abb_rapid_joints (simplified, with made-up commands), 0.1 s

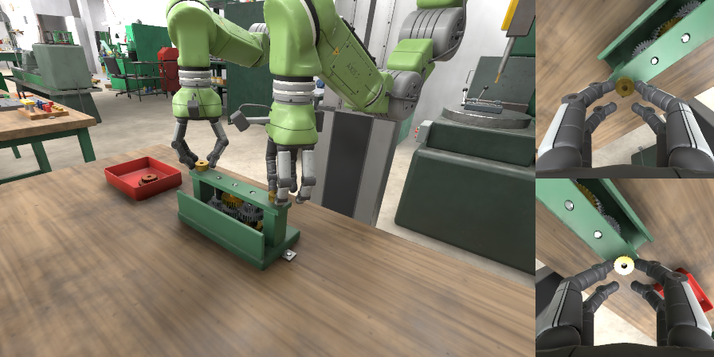R joints -11 -19 87 33 136 125 -171, 495 -118 962, 0 0 -100, 74 -67 0, 26, tips 18 -21 147, 18 20 147, -18 16 147, -18 -17 147. L joints -13 4 31 83 105 165 167, 496 102 963, 0 0 -100, -65 -76 0, 24, tips 19 20 148, 18 -20 147, -18 -19 147, -18 19 147. Torso joints 800. Base. Camera 832 311 1176, -72 -54 -44, -61 79 3
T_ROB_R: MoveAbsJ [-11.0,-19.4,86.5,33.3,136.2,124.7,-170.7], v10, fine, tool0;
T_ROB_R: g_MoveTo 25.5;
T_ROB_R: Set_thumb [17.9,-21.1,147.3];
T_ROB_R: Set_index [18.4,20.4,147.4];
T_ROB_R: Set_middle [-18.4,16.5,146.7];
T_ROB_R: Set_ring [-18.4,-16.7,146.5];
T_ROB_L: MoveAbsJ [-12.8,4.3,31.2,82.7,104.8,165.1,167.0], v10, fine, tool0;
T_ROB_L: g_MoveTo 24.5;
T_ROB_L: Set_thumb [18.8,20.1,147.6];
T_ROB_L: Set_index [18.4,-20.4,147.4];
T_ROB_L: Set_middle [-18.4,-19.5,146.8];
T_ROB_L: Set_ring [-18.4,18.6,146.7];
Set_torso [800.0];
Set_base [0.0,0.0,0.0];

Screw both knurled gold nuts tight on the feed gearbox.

T_ROB_R: MoveAbsJ [-11.0,-19.5,86.3,33.6,136.1,124.8,-169.3], v20, fine, tool0;
T_ROB_R: g_MoveTo 9.1;
T_ROB_R: Set_thumb [17.9,-11.1,144.3];
T_ROB_R: Set_index [18.4,9.4,143.4];
T_ROB_R: Set_middle [-18.4,7.5,143.7];
T_ROB_R: Set_ring [-18.4,-8.7,143.5];
T_ROB_L: MoveAbsJ [-12.7,4.3,31.3,82.6,105.2,164.7,165.8], v10, fine, tool0;
T_ROB_L: g_MoveTo 9.5;
T_ROB_L: Set_thumb [18.8,15.1,145.6];
T_ROB_L: Set_index [18.4,-14.4,145.4];
T_ROB_L: Set_middle [-18.4,-15.4,145.8];
T_ROB_L: Set_ring [-18.4,14.6,145.7];
Set_base [-0.1,0.0,0.0];
